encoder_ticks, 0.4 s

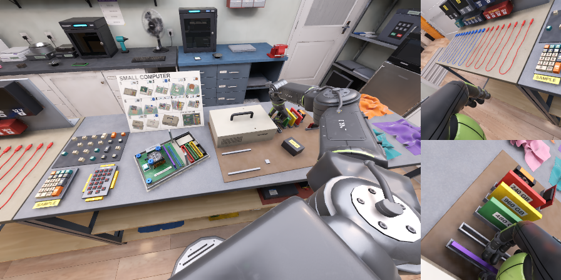R joints 87 60 -113 45 -93 72 -85, 475 -638 39, 9 28 -96, -28 -92 -29, 16, tips 15 31 125, 24 62 126, 6 63 125, -10 40 66, -21 39 60. L joints -11 66 40 129 55 -104 48, 349 469 220, 0 0 -100, -82 -57 0, 96, tips 15 12 123, 21 -106 124, 4 -106 125, -13 -107 122, -28 -104 102. Torso joints 464. Base. Head -28 48. Camera 92 -38 571, 59 -32 -74, -47 -88 0
3040,2734,761,2555,985,2865,1086,16,15,31,125,24,62,126,6,63,125,-10,40,66,-21,39,60,1925,2802,2504,3516,2669,864,2589,96,15,12,123,21,-106,124,4,-106,125,-13,-107,122,-28,-104,102,464,0,0,2048,1729,2593

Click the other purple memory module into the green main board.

3040,2734,761,2555,985,2865,1086,0,15,39,125,24,54,126,6,54,126,-10,40,65,-21,39,59,1925,2802,2504,3516,2669,864,2589,96,15,12,123,21,-106,124,4,-106,125,-13,-107,122,-28,-104,102,464,0,0,2048,1729,2593
